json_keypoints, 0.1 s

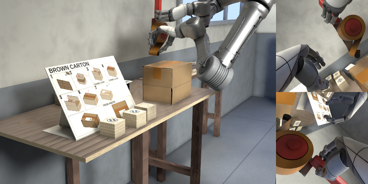R 573 -206 446, 95 -30 0, 29 92 -27, 18, tips 15 32 135, 26 67 135, 7 64 135, -11 60 130. L 543 -23 308, 54 -26 -80, -73 33 -60, 40, tips 14 -23 134, 25 -79 135, 6 -78 135, -11 -80 131. Base. Camera 238 1618 485, 23 -94 -24, -97 -24 0
{"right": {"points": [459.0, -170.0, 446.0, 568.0, -223.3, 451.4, 578.9, -188.9, 441.4], "thumb": [15.4, 31.8, 134.8], "index": [26.0, 67.0, 135.1], "middle": [7.1, 64.0, 135.1], "ring": [-10.6, 59.9, 130.3]}, "left": {"points": [478.0, 8.2, 403.5, 521.6, -13.5, 289.8, 564.9, -33.3, 325.9], "thumb": [14.0, -22.6, 134.0], "index": [25.0, -78.7, 135.3], "middle": [6.2, -78.3, 135.1], "ring": [-11.1, -79.7, 130.8]}, "base": [0.0, 0.0, 0.000]}

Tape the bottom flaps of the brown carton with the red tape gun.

{"right": {"points": [458.7, -166.9, 447.1, 569.8, -213.5, 450.8, 576.5, -192.6, 444.6], "thumb": [13.4, 59.7, 124.6], "index": [22.5, 47.1, 127.2], "middle": [6.7, 59.1, 133.2], "ring": [-10.6, 55.9, 128.5]}, "left": {"points": [477.6, 10.5, 403.5, 521.2, -11.3, 289.9, 564.5, -31.1, 326.1], "thumb": [13.8, -22.1, 133.9], "index": [25.1, -78.9, 135.0], "middle": [6.2, -78.4, 135.2]}, "base": [0.0, -6.5, 0.001]}
